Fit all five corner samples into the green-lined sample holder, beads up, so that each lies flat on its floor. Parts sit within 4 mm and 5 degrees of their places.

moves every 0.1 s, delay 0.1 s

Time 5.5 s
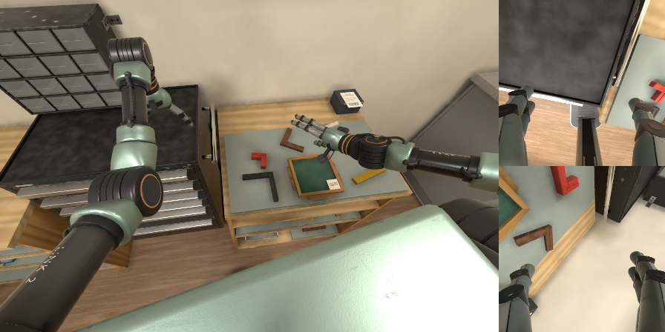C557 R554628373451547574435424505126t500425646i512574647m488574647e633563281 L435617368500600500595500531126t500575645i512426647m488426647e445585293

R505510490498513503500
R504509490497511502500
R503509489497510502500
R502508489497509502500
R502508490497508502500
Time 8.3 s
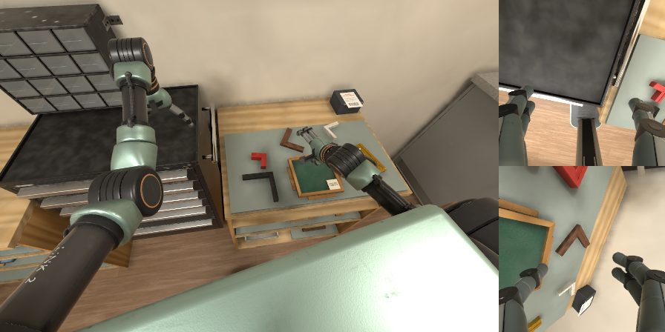C557 R555642372485566574459428556086t500445646i512548647m488548647e611607263 L435617368500600500595500531126t500575645i512426647m488426647e445584293

R496510513487513504500t500508500i500488500m500488500
R496509513487513504500t500509500i500488500m500488500
R496509513488513503500t500509500i500489500m500489500
R496510513488513503500t500509500i500495500m500495500
R496510513488513503500t500510500i500496500m500496500
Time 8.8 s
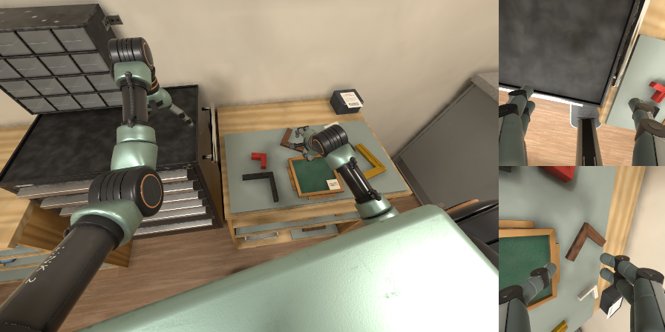C557 R554649378496580560479441578057t500457646i512532647m488532647e592619272 L435617368500600500595500531126t500575645i512426647m488426647e445584293

R497510513488513503500t500512500
R497510513488513503500t500507499i500492499m500492499
R497510513488513503500t500503500i500499500m500499500
R496509513488513503500t500502500
R497509513488513503500
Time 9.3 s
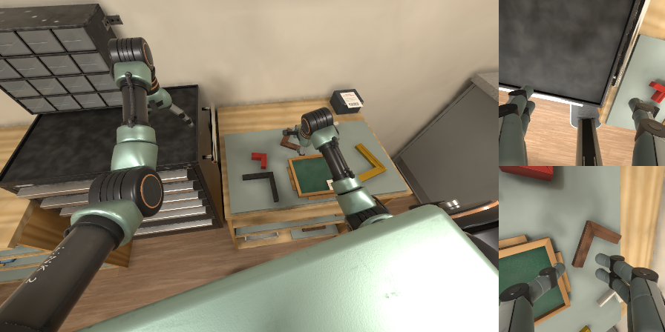C557 R552655385503591541501459591041t500468646i512527647m488527647e577621287 L435617368500600500595500531126t500575645i512426647m488426647e445585293

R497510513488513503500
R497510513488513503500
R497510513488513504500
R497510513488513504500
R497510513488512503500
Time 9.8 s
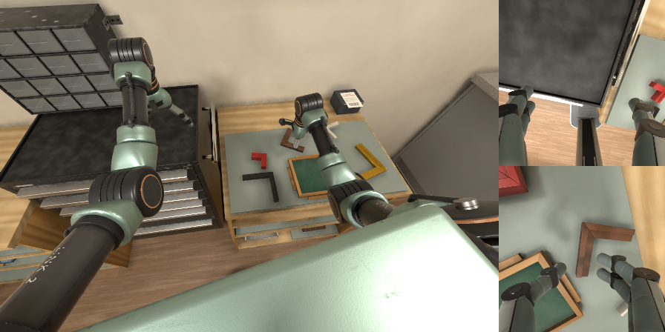C557 R551661392504598519525481595041t500470646i512528647m488528647e567615302 L435617368500600500595500531126t500575645i512426647m488426647e445585293

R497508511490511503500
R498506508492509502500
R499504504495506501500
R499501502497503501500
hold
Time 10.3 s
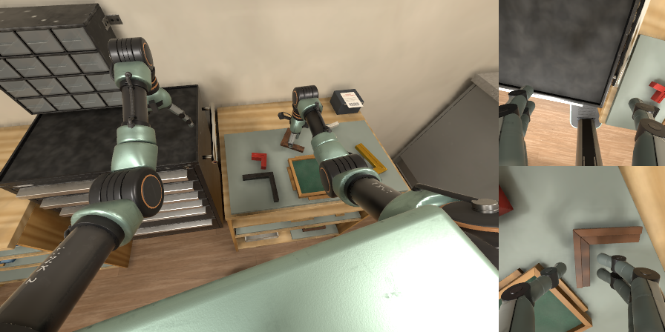C557 R550665397502600503540496592041t500470646i512528647m488528647e561604315 L435617368500600500595500531126t500575645i512426647m488426647e445585293

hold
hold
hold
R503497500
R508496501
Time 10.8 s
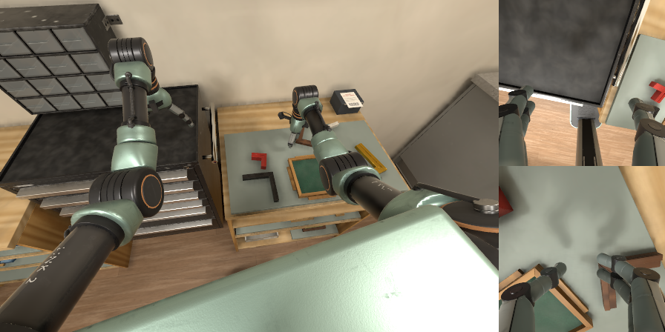C557 R550665397501600503540497591041t500470646i512528647m488528647e561604316 L435617368500600500595500531126t500575645i512426647m488426647e445585293

R516496503500498500500
R522498504500497500500
R519500503
R513501501500499500500
R505500499
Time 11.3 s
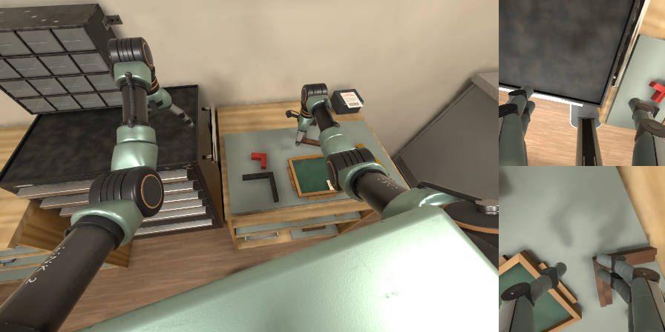C557 R558665399501600502538497593041t500470646i512528647m488528647e564601318 L435617368500600500595500531126t500575645i512426647m488426647e445585293

hold
hold
hold
B501500500
B508500500
B519500500
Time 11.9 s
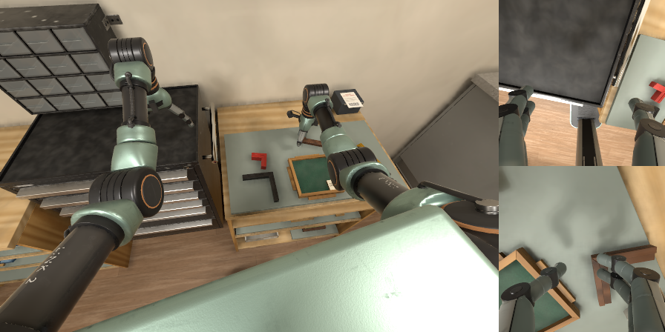C557 R559665399501600503537497593041t500470646i512528647m488528647e565601318 L435617368500600500595500531126t500575645i512426647m488426647e445585293

B528500500
B527500500
B517500500
hold
hold
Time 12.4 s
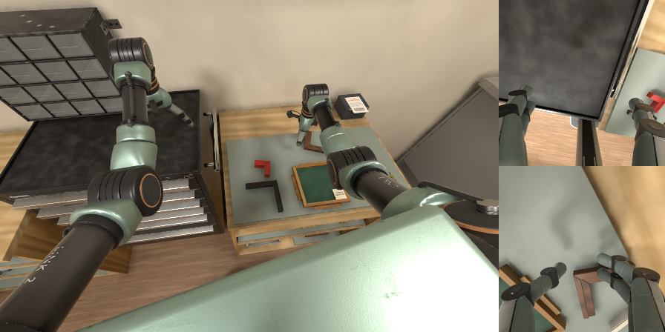C557 R559666398501600502537498593041t500470646i512528647m488528647e566600316 L435618367500600499595500531126t500575645i512426647m488426647e446584290

R503493491502500500500
hold
hold
hold
hold
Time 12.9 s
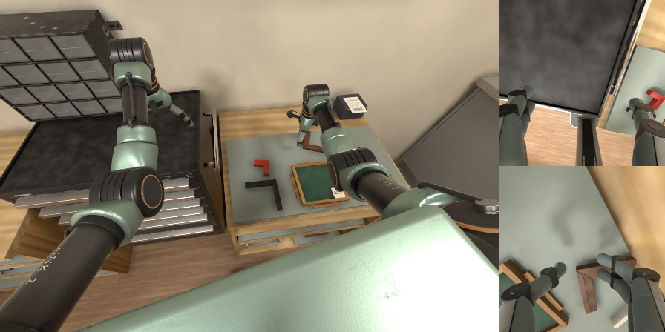C556 R559665400501600504537496593041t500470646i512528647m488528647e565601319 L435616368500600500595500531126t500575645i512426647m488426647e445585294

hold
hold
hold
R506497496500499500500
R514496494500497500500
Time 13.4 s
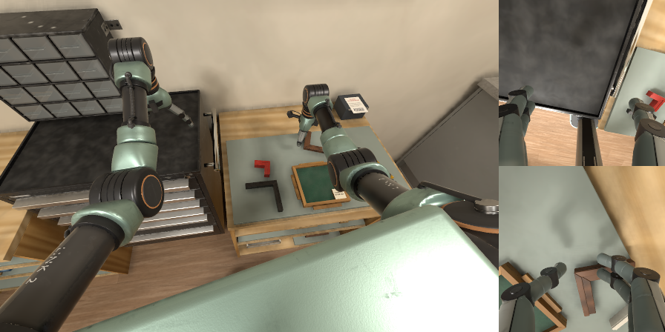C557 R559665399501600503537497593041t500470646i512528647m488528647e565601318 L435616368500600500595500531126t500575645i512426647m488426647e445585293

R529496487500493500500
R540497482500491500500
R536500483500492500500
R524501488500495500500
R510501494
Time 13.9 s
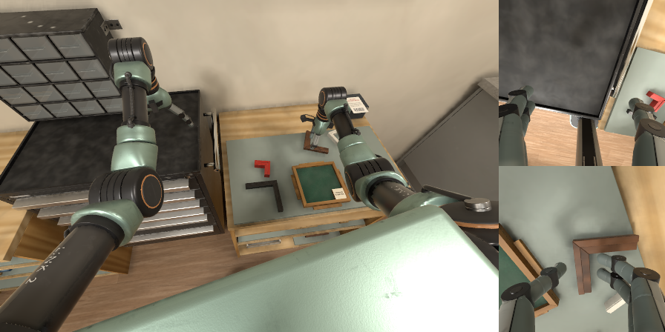C557 R573665394501600503527497596041t500470646i512528647m488528647e577605312 L435617368500600500595500531126t500575645i512426647m488426647e445585293

R502499498
hold
R499498499500500500500
R500499499
R500503499
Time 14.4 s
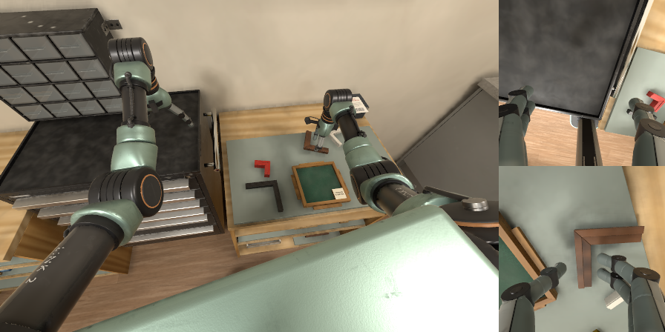C557 R576665392501600503525497597041t500470646i512528647m488528647e580605310 L435617368500600500595500531126t500575645i512426647m488426647e445585293

R500508500t500501500i500499500m500499500
R499513501t500506499i500496499m500496499
R499515500t500504500i500496500m500496500
R499514499t500504499i500496499m500496499
R500510498t500512497i500490498m500490498
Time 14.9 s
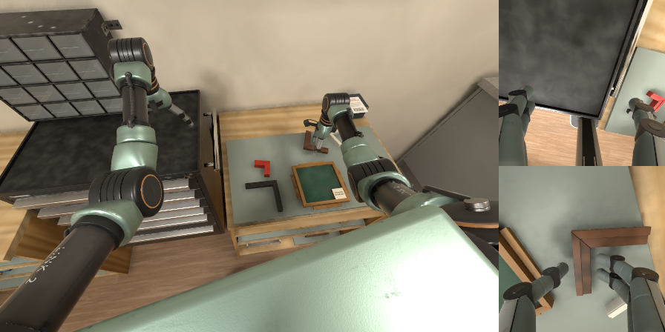C557 R576670393501600503525497597035t500474645i512526646m488526646e577604312 L435617368500600500595500531126t500575645i512426647m488426647e445585293

R500505498t500503500i500498500m500498500
Rt500509498i500493499m500493499
Rt500495501i500503501m500503501 L499499498
Rt500497501i500502501m500502501
Rt500506498i500495499m500495499
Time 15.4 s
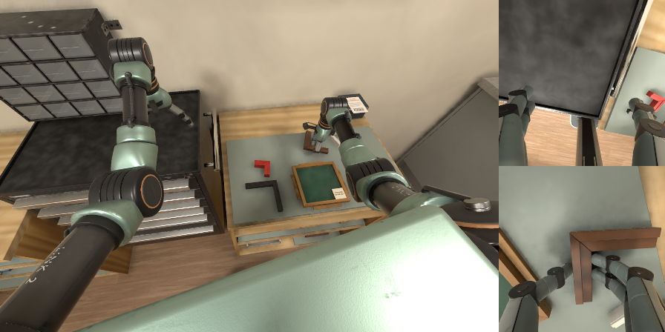C557 R576674393501600503525497597023t500480644i512520646m488520646e577604312 L435617368500600500595500531126t500575645i512426647m488426647e445585293

Rt500517494i500487496m500487496
Rt500522491i500483494m500483494
hold
Rt500520491i500483494m500483494
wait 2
R499491499
R499482498
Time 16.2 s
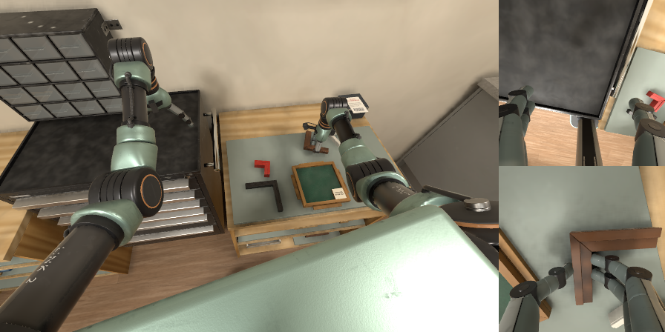C557 R576674393501600503525497597020t500482644i512519646m488519646e577605312 L435617368500600500595500531126t500575645i512426647m488426647e445585293

R499476493500504500500
R498475484500510500500
R495479471500518500500
R494484458500527500500
R492491447500534500500
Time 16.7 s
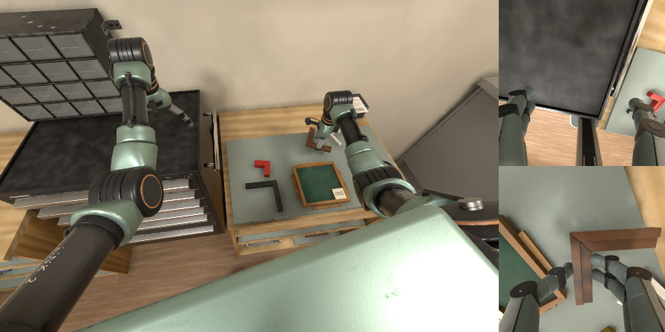C557 R575664387501600503538497592020t500482644i512519646m488519646e582608306 L435617367500600500595500531126t500575645i512426647m488426647e445585293

R491494441500539500500
R490498436500542500500
R491501437500542500500
R491504443500538501500
R492507450500534501500
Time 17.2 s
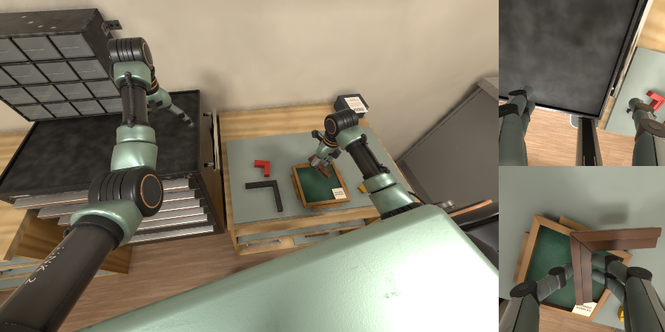C557 R571662359504600503587495550020t500482644i512519646m488519646e597613283 L435617368500600500595500531126t500575645i512426647m488426647e445585293

R495512466500524500500
R496516477500516500500
R498511489
R499503496
R500499499499500500500
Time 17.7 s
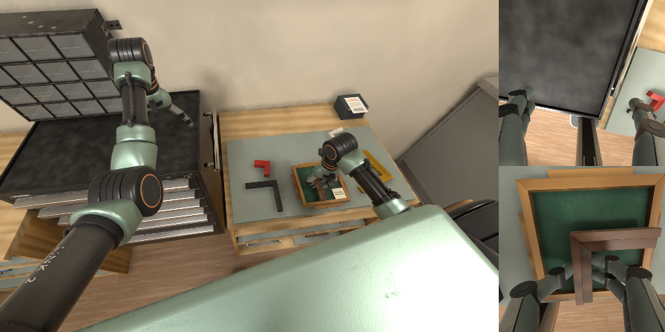C557 R569668343504600502599496514020t500482644i512519646m488519646e602614270 L435617368500600500595500531126t500575645i512426647m488426647e445584293

hold
hold
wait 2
R499498500
hold
R500499500
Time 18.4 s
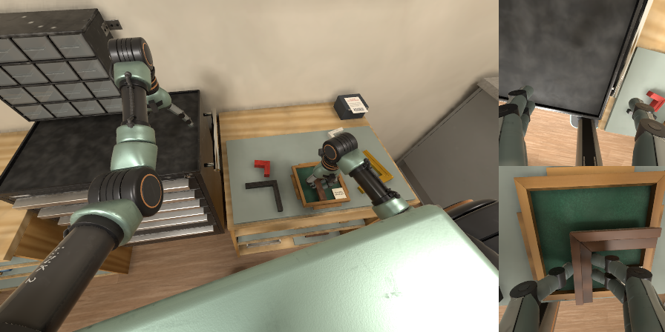C557 R569668343504600501599496514020t500482644i512519646m488519646e601614271 L435617368500600500595500531126t500575645i512426647m488426647e445584293

hold
hold
hold
R499499499
R499501499
R499502500
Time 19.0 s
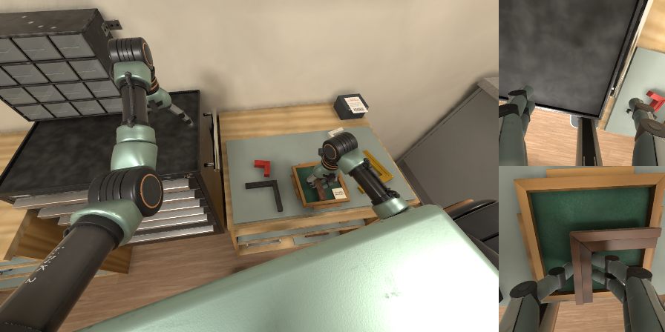C557 R569668343504600501599496514020t500482644i512519646m488519646e601614271 L435617368500600500595500531126t500575645i512426647m488426647e445584293

R499502499
R499502499501500500500
R500502498
R500502498
R501503498
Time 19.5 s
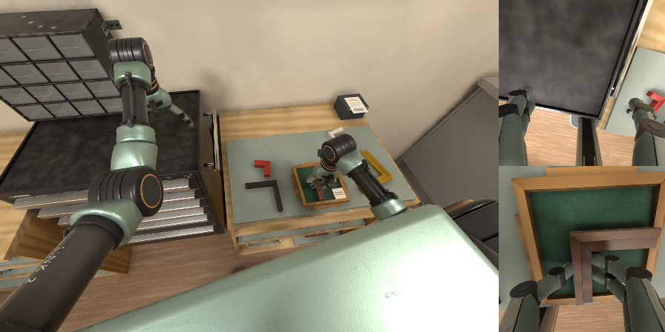C557 R569670343504600501599496514020t500482644i512519646m488519646e600615270 L435617368500600500595500531126t500575645i512426647m488426647e445584293

R501503498
hold
R500500498
hold
hold
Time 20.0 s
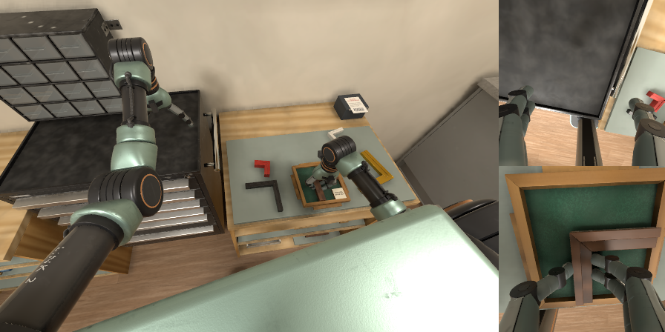C557 R569671343504600501599496514020t500482644i512519646m488519646e600615270 L435617368500600500595500531126t500575645i512426647m488426647e445584293

Rt500513495i500489496m500489496
Rt500503499i500497499m500497499
Rt500499500i500501500m500501500
Rt500498500i500502500m500502500
Rt500497500i500503500m500503500
Rt500495500i500505500m500505500
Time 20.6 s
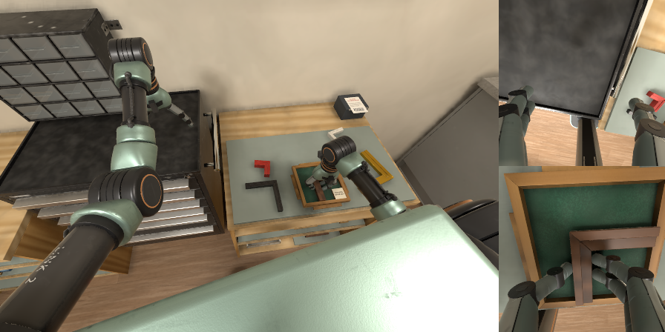C557 R569671343504600501599496514025t500479644i512521646m488521646e600615270 L435617368500600500595500531126t500575645i512426647m488426647e445585293

Rt500493500i500506500m500506500
Rt500494501
hold
Rt500498501
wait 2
Rm500501501
hold
R500496499
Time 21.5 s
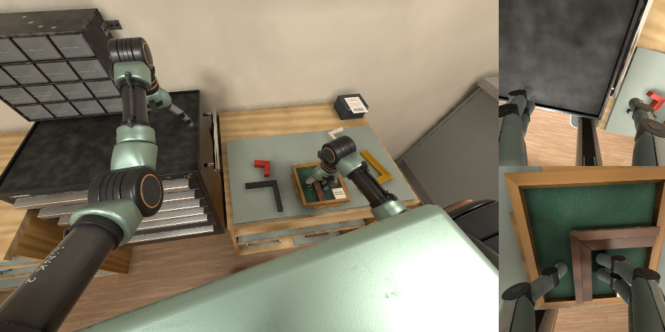C557 R569671343504600501599496514039t500471646i512527646m488528646e600615270 L435617368500600500595500531126t500575645i512426647m488426647e445584293

R500491499
R499486499
R499484499
R499485499
R500488499
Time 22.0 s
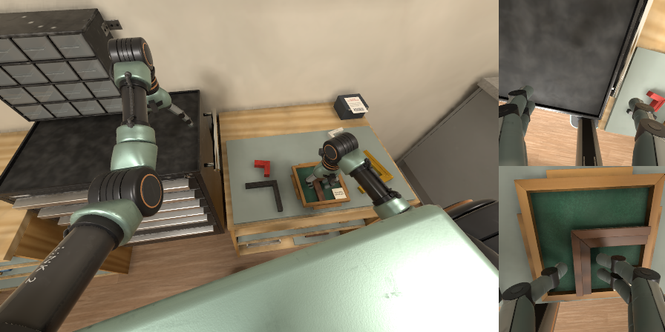C557 R569667343504600501599496514040t500471646i512528646m488529647e602613271 L435617368500600500595500531126t500575645i512426647m488426647e445584293

R500492499
hold
hold
hold
R506498499500504500500t500497500i500503501m500502500
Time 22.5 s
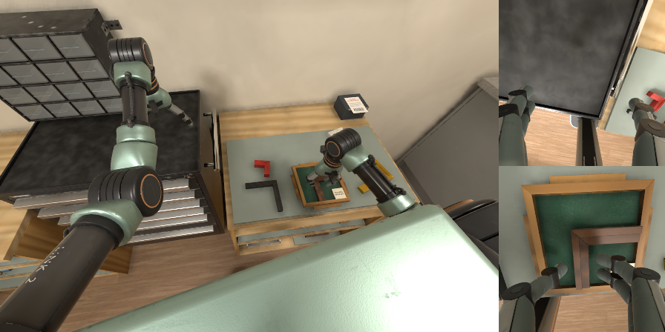C557 R569664343504600501599496514040t500471646i512528646m488529647e604612272 L435617368500600500595500531126t500575645i512426647m488426647e445584293

R515497501500509500500
R530497503500516500500
R544497505499523500500
R557496507499530500500
R564496508500534500500
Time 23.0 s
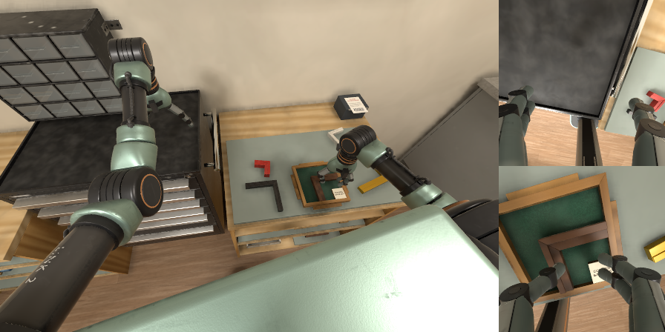C557 R583663345504600499599496488045t500468646i512530647m488530647e615602274 L435617368500600500595500531126t500575645i512426647m488426647e445584293

R567497508500535499500
R567498508500536499500
R566499508500536499500
R565501508500535499500
R562502507500532499500
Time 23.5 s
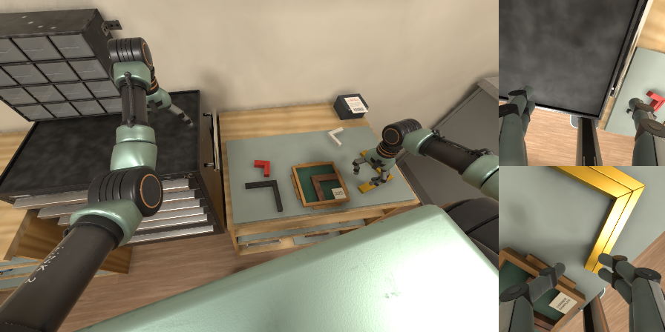C557 R617663350504600496573495432045t500468646i512530647m488530647e630575280 L435617368500600500595500531126t500575645i512426647m488426647e445585293

R551503506500527499500
R536502503500519499500
R523501501500513499500
R510499499
hold
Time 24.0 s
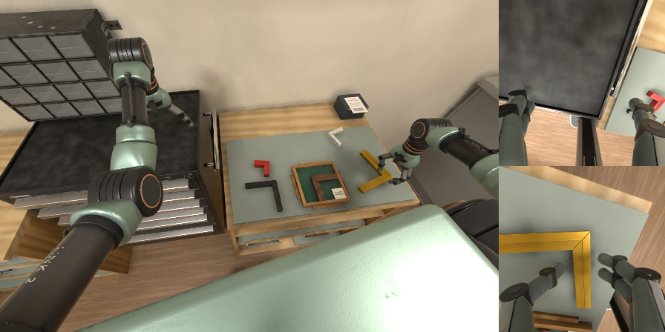C557 R638665353502600495543494410045t500468646i512530647m488530647e628577282 L435617368500600500595500531126t500575645i512426647m488426647e444585293

R499498498500500500500
hold
hold
R500503499
R500509500i500499500m500499500
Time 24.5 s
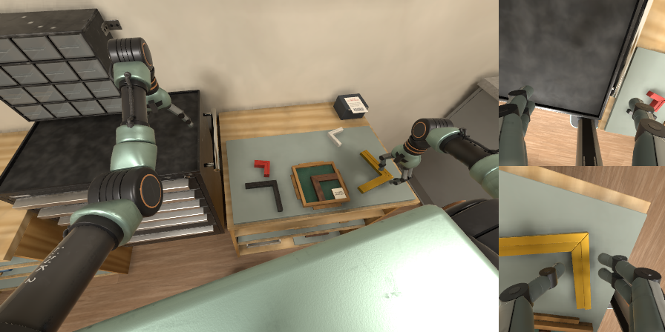C557 R638665353502600494542494410045t500468646i512530647m488530647e628578282 L435617368500600500595500531126t500575645i512426647m488426647e444585293

R499514500t500505499i500496499m500496499
R499515499t500503500m500496500
R499513498t500501500i500498500m500498500
R500510498t500508499i500493499m500493499
R500505499t500503500i500498500m500498500
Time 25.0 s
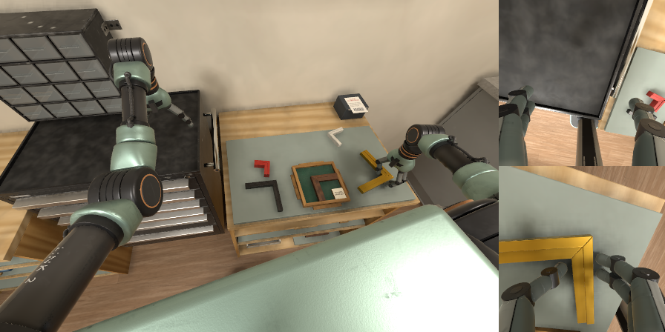C557 R638672353502600494542494410039t500471645i512527646m488527647e624585283 L435617368500600500595500531126t500575645i512426647m488426647e444585293

Rt500508499i500495499m500494499
Rt500498501i500501501m500501501
R499498498t500502500i500497500m500497500
Rt500499500i500496500m500496500
Ri500495500m500495500
Ri500496500m500499500
Rt500509498i500496499m500495499
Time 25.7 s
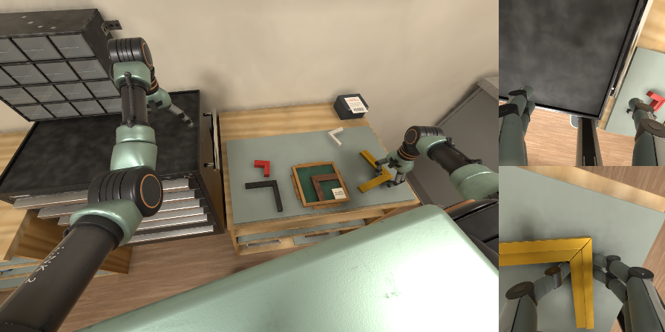C557 R638673353502600494542494410028t500475645i512521646m488521647e623587283 L435617368500600500595500531126t500575645i512426647m488426647e444585293

Rt500518494i500490496m500489496
Rt500524490i500485494m500483493
Rt500522491i500484494
Rt500522491i500483494m500482493
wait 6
R499490498
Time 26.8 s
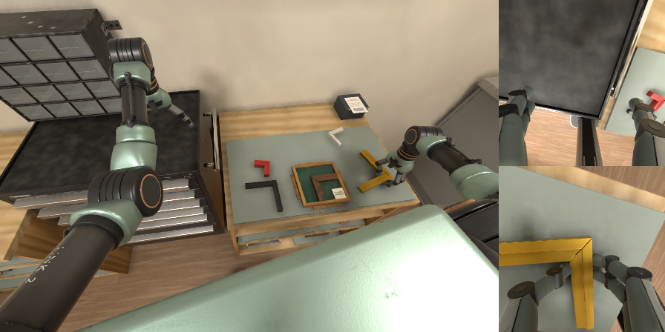C557 R638673353502600494542494410024t500478645i512520646m488520646e623587283 L435617368500600500595500531126t500575645i512426647m488426647e444585293

R498482498500499500500
R495476499500495499500
R489476500500489500500
R479480501500478500500
R468486502500467500500
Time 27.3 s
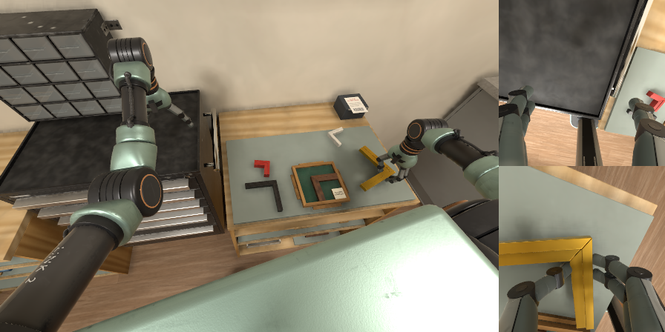C557 R635665354504600495551494414024t500478645i512520646m488520646e627580282 L435617368500600500595500531126t500575645i512426647m488426647e444585293

R459491503499458500500
R455493504499453500500
R452495505499450500500
R452496504499450500500
R452496504499450501500
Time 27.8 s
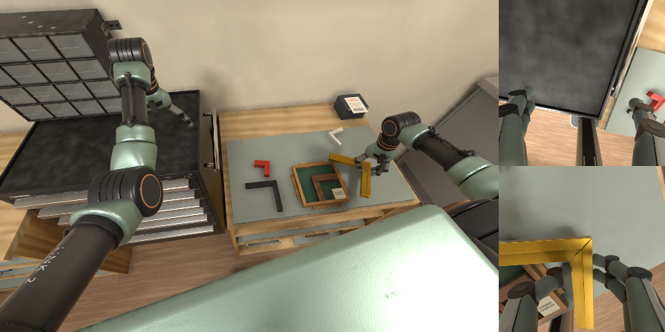C557 R614661356507600497597492475024t500478645i512520646m488520646e626583281 L435617368500600500595500531126t500575645i512426647m488426647e444585293

R451497504499449501500
R453498504499451501500
R453499504499451501500
R453500505499450501500
R453501505499449501500
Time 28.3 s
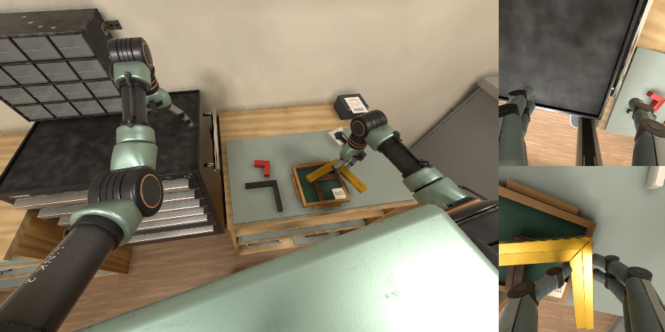C557 R590661359506600502580494559024t500478645i512520646m488520646e614600282 L435617368500600500595500531126t500575645i512426647m488426647e445585293

R453502505499449500500
R453503504499450500500
R457503504499455501500
R464504503499461501500
R474509502499471500500
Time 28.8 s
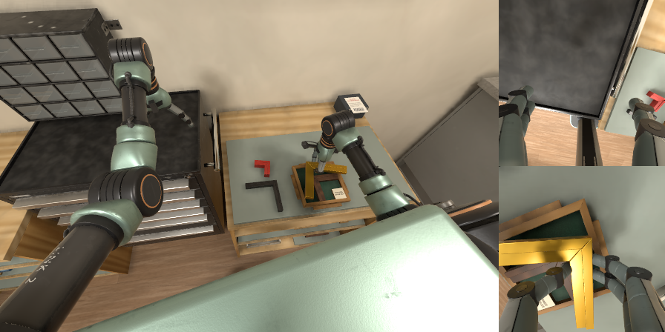C557 R567663362503600504509496599024t500478645i512520646m488520646e594615285 L435617368500600500595500531126t500575645i512426647m488426647e445585293

R484512500499482500500
R493509499500492500500
R497503499500497500500
hold
hold
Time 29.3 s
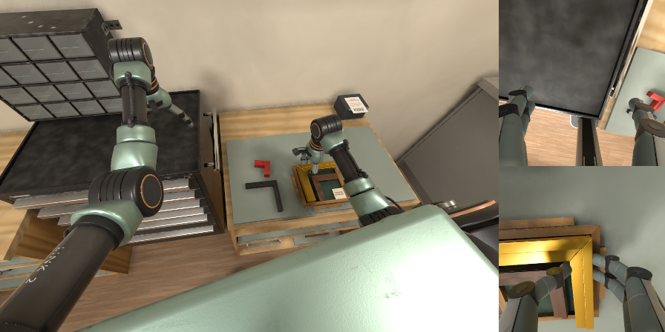C557 R561667363502600503486497599024t500478645i512520646m488520646e585619285 L435617368500600500595500531126t500575645i512426647m488426647e445585293

R500499499
R500500499
R501501500
R501502499
R500503499
R498502499
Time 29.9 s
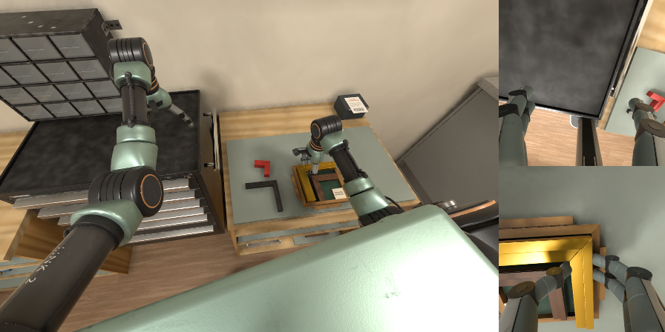C557 R562668363502600503486497599024t500478645i512520646m488520646e585619285 L435617368500600500595500531126t500575645i512426647m488426647e445585293

R497500500
R498499500501500501500
R499499499502500502500
R499499499502500502500
R499499499
